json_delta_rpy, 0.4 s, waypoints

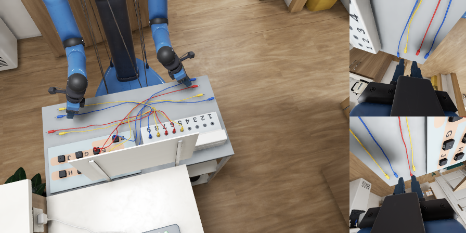R 476 -279 121, 10 -42 -90, 99 -9 14, 21. L 430 284 125, 14 45 -88, -99 -3 -17, 21. Base. Camera 1074 27 1248, -39 12 -91, 24 97 3

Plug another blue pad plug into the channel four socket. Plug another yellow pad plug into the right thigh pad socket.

{"right": {"position": {"x": -92.8, "y": -13.0, "z": -55.2}, "rotation": {"roll": -27.1, "pitch": 9.0, "yaw": 1.3}}, "left": {"position": {"x": -72.8, "y": 7.1, "z": -60.7}, "rotation": {"roll": 25.6, "pitch": 8.7, "yaw": 2.5}}, "base": {"forward": -0.1, "left": 0.0, "turn_left": 0.0}}
